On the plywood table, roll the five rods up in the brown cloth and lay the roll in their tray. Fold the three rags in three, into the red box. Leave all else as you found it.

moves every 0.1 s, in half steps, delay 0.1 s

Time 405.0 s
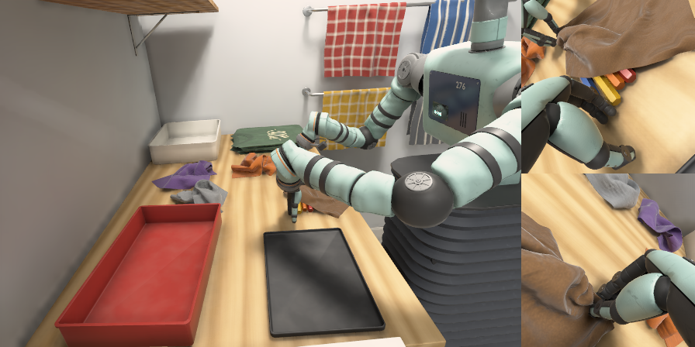C526 R522614485500600495400500498000t514532606i518544606m506544606e601598530 L519615425499598482495482402039t513487605i518435606m503435605e564564356

L502508497
L501510496
L501512496i500499500
L502512494
R498498499 Li500498500
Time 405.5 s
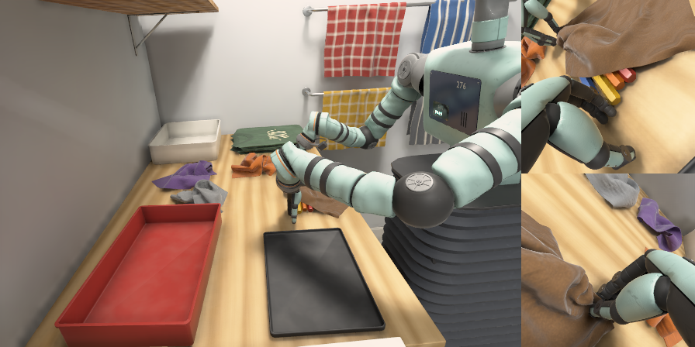C526 R522614486500600495400500498000t514532606i518544606m506544606e601597530 L519615426499599483495483402038t513487605i518436605m503435605e564564357

L500512493
L500514493
Li500497501
Lm500499501
hold
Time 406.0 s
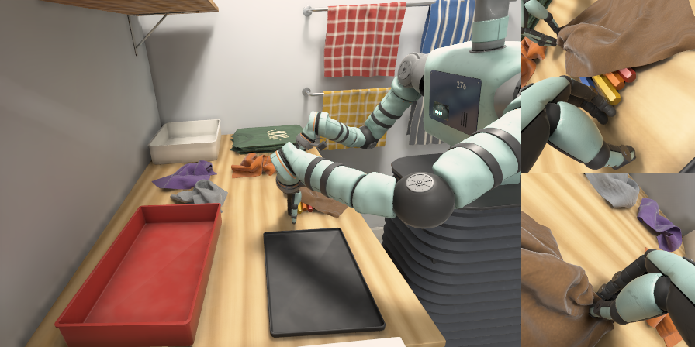C526 R522614486500600495400500498000t514532606i518544606m506544606e600597530 L519615426499599484495484401038t513486605i518436605m504436605e565565357

Li500496501m500498501
L499498497500500500500t500496500i500501501m500503501
L502494494497500501500t500495500i500503501m500504501
L502490494t500495500i500505500m500505500
L503476502t500495500i500506500m500506500
L505468511500494500500t500496500i500505500
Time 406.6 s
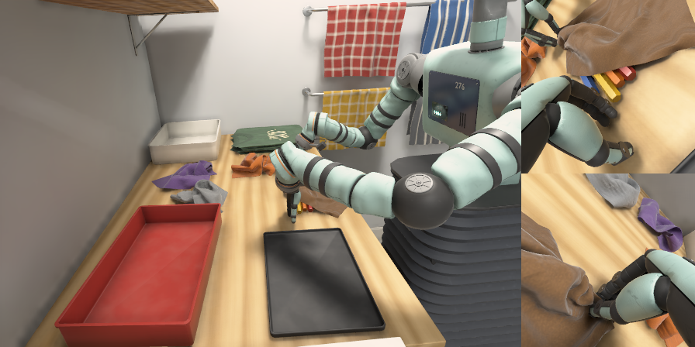C526 R521615486500600495400500498000t514532606i518544606m506544606e600598530 L519614425499599483495483402030t513482605i518439605m504440606e564564356

L503478509502482501500i500503499m500502499
L500490507504470501500t499500500i500502500m500501500
L500494507504466501500t499499500i499500500
L500496507504466501500i500500501
L502496508506466502500t500499500
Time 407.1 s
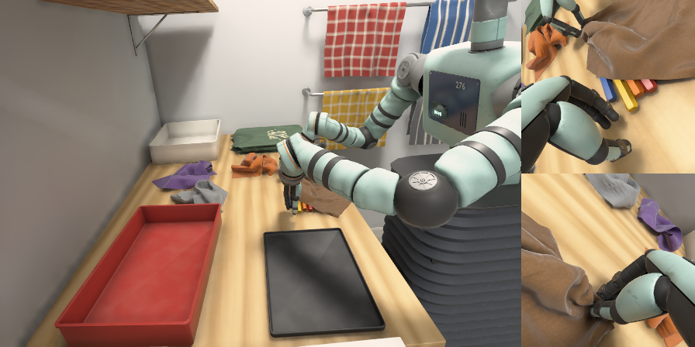C526 R522614486500600495400500498000t514532606i518544606m506544606e601598530 L519610428502599485518485403023t512479605i517443605m504443606e564562354

L503496509506466502500
L502496511504466501500
L499498512504466501500
L499498512506466502500
L502496511506466502500
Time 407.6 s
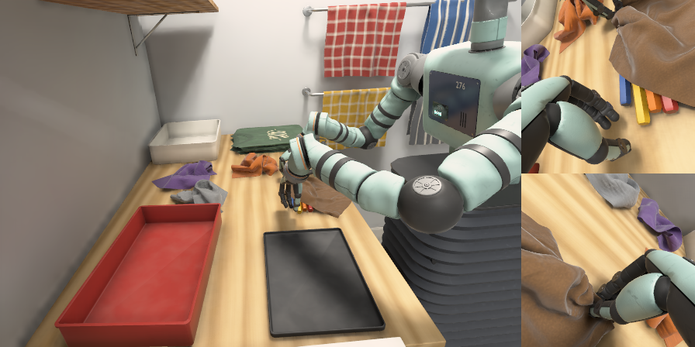C526 R522614486500600495400500498000t514532606i518544606m506544606e601598530 L518610431505600491549490413023t512478605i518443606m504443606e566564352

L502498511504466501500
L503498514504466501500
L503498514506466502500
L501498513506466502500
L501498513503466502500
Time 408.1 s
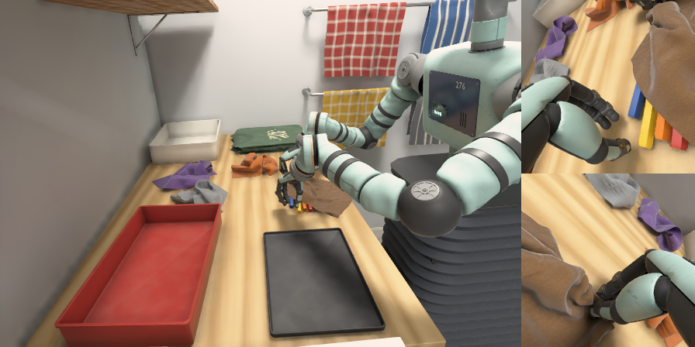C526 R522614486500600495400500498000t514532606i518544606m506544606e601598530 L518610435506600499575495434023t512478605i518443606m504443606e567566354

L503498514503466502500
L501498513506466502500
L501498513506466502500
L503498514504466501500
L503496514504466501500
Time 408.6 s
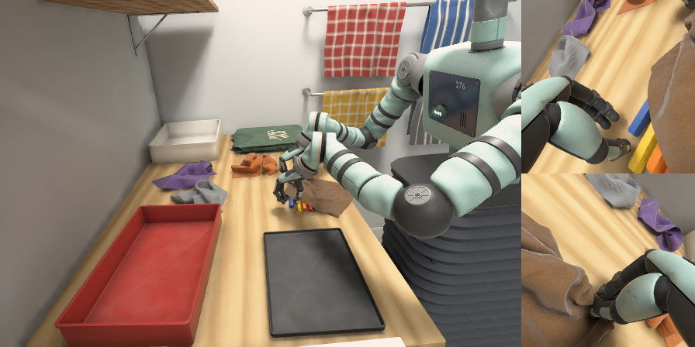C526 R522614486500600495400500498000t514532606i518544606m506544606e601598530 L518610439504600505592498462023t512478605i518443606m504443606e567571359

L502496511504466501500
L502498511503468502500
L502498508503476502500
L501498506502484501500
hold
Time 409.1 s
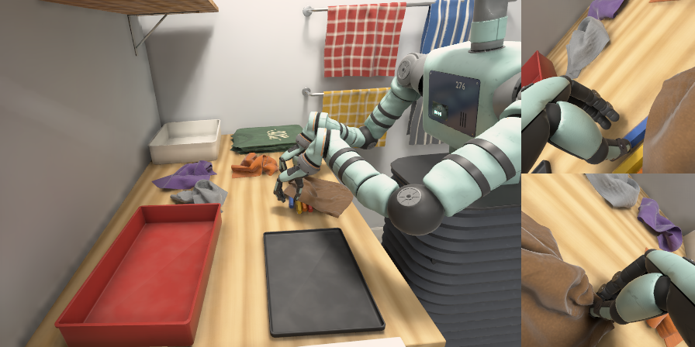C526 R522614486500600495400500498000t514532606i518544606m506544606e601598530 L518610442502600509599499489023t512478605i518443606m504443606e568575366

L503496499500498500500
hold
hold
L503498499
L503502499
L502504501499500502500
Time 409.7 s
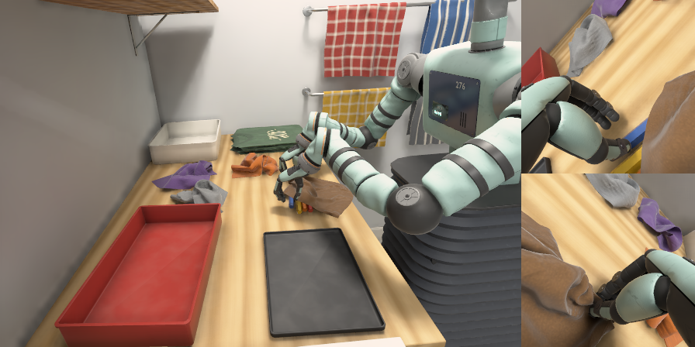C526 R522614486500600495400500498000t514532606i518544606m506544606e601598530 L518610443501600509600499491023t512478605i518443606m504443606e568575367

L502506501497500501500
L502506501497500501500
L501506503497500501500
L501508503496500502500
L503508502496500502500
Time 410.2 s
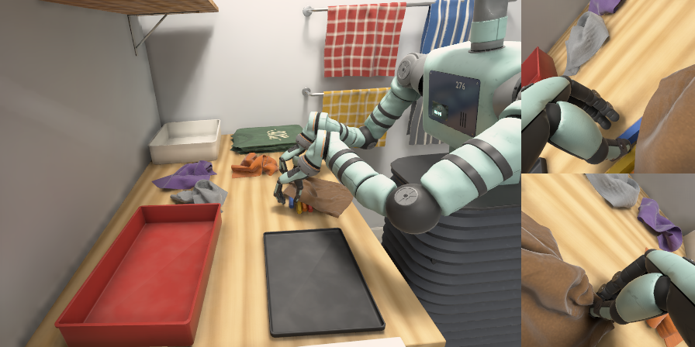C526 R522614486500600495400500498000t514532606i518544606m506544606e601598530 L518613443501600507600499491022t512478605i518443606m504443606e568576369

L503508502497500501500i500500499
L502508501497500501500
L502506501
L502502501
hold
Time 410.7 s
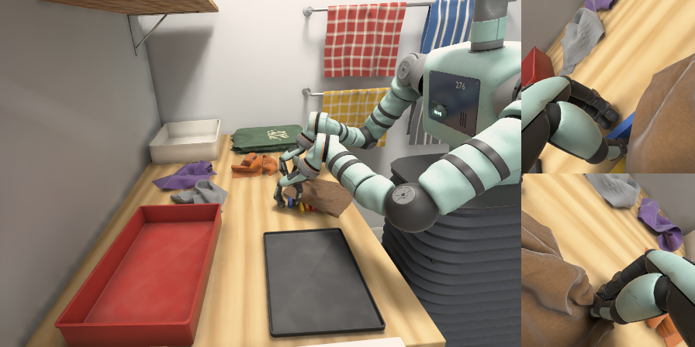C526 R522615486500600495400500498000t514532606i518544606m506544606e601598530 L518616444500600504600500491022t513478605i518444605m504443606e569576370

hold
hold
Lt500496500i500503500m500505499
Lt500495500i500504500m500506499
Lt500495500i500504500m500506500
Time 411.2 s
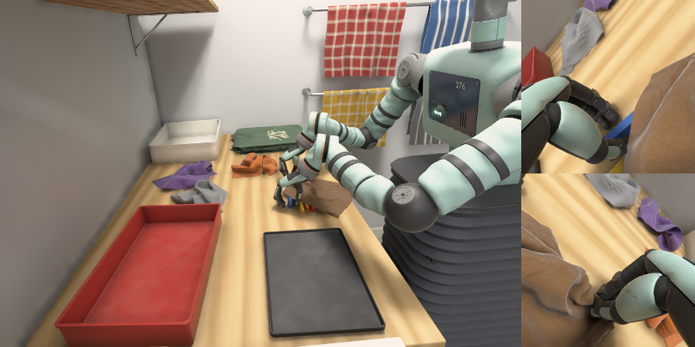C526 R522614486500600495400500498000t514532606i518544606m506544606e601598530 L518616444500600504600500491021t513477605i518444605m504444606e569577370

Lt500495500i500504500m500505500
Lt500500499i500504500m500499500
Lt500500499i500504500
Lt500495499i500501500m500503499
Lt502482495i499508497m500508498
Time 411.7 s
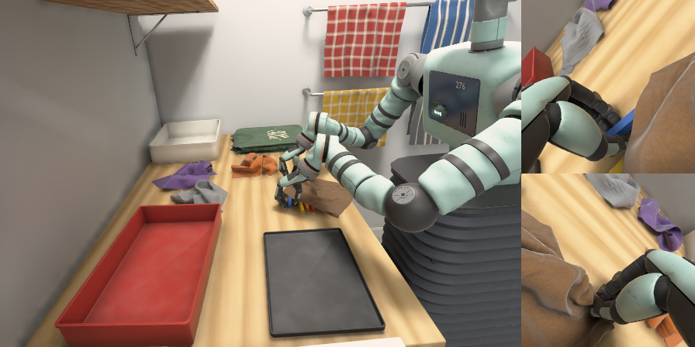C526 R522615486500600495400500498000t514532606i518544606m506544606e601598530 L518616444500600504600500491014t513475604i518449605m504447606e569577370

Lt503471489i499515493m500511496
Lt504468484i499519490m500512494
Li499519491
Lm501512494
hold
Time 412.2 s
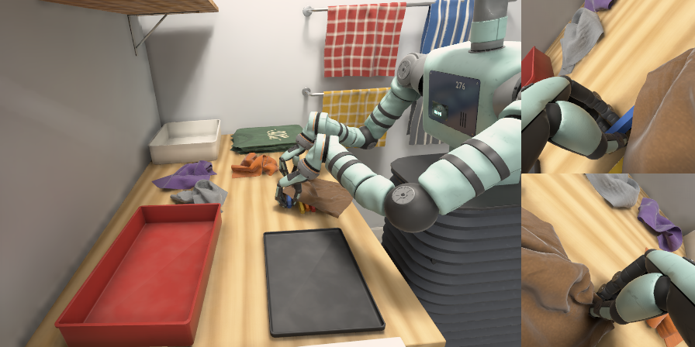C526 R522615486500600495400500498000t514532606i518544606m506544606e601598530 L518616444500600504600500491010t513472604i518450605m502449605e569577370

hold
hold
hold
hold
hold
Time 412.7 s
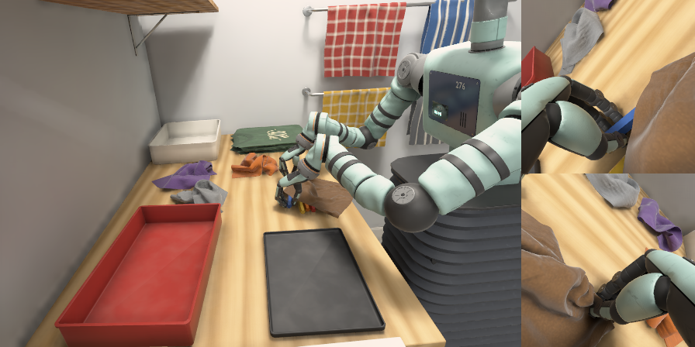C526 R522614486500600495400500498000t514532606i518544606m506544606e601598530 L518616444500600504600500491010t513472604i521451605m503449605e569577370

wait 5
L502498497
hold
L502496494497500501500
L501496491t505469485i495519491m501513494
L500496493
L502496494
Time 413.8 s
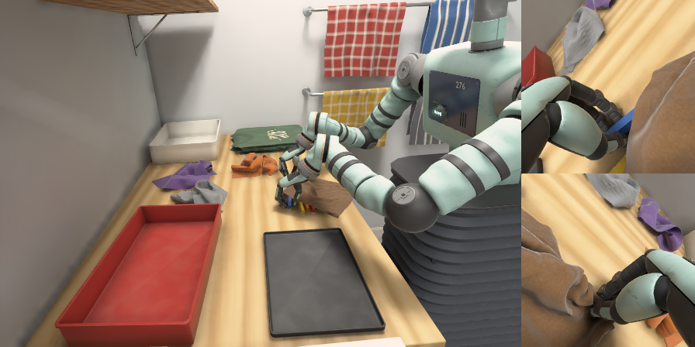C526 R522615486500600495400500498000t514532606i518544606m506544606e601598530 L518616443500600503600500491010t513472604i521451605m504449605e569576370

L503496492
L503496492
L500496493
L500496493
L500496493
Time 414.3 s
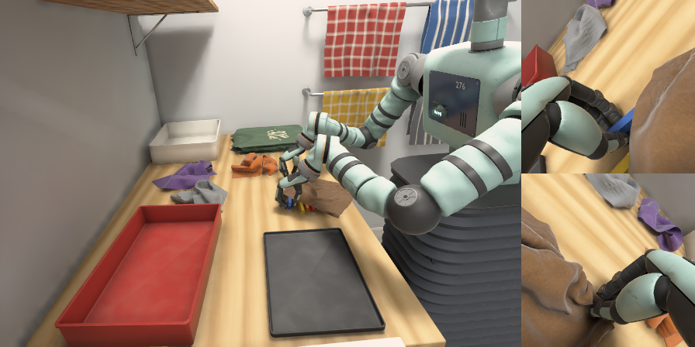C526 R522614486500600495400500498000t514532606i518544606m506544606e601598530 L517616442500600503600500491010t514472604i521450605m505449605e569577369

L501496491
hold
hold
hold
hold
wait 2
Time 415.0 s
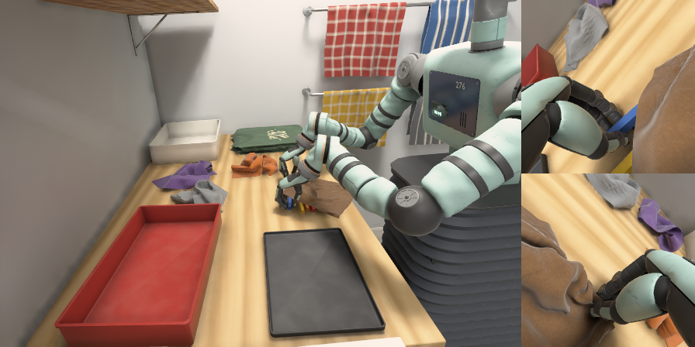C526 R522614485500600494400500498000t514532606i518544606m506544606e601598530 L517615441500600503600500491010t515472604i521450605m505450605e569577368

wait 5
L502496494
L500496493
L500498493
L500498490
L501498488
L501496488i496520490
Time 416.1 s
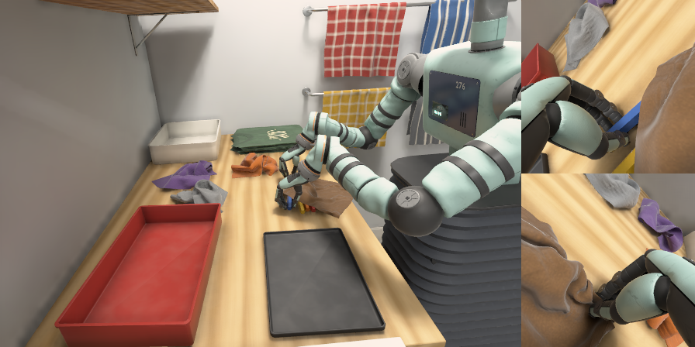C526 R522614485500600494400500498000t514532606i518544606m506544606e600598530 L517615440500600503600500491010t515472604i521450605m505450605e569576367

L501496488
L501498488
L502498494t502469485i500519491
L500496493
L501496491
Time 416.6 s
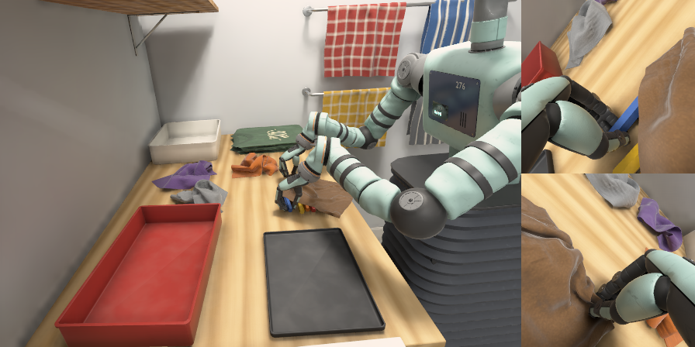C526 R522614486500600495400500498000t514532606i518544606m506544606e601598530 L517615438500600503600500491009t516472604i515450605m505451605e570576365

L502496494t501469485i502518492e496492492
L502496494
L500496493
L500496493t500469485
L503498492
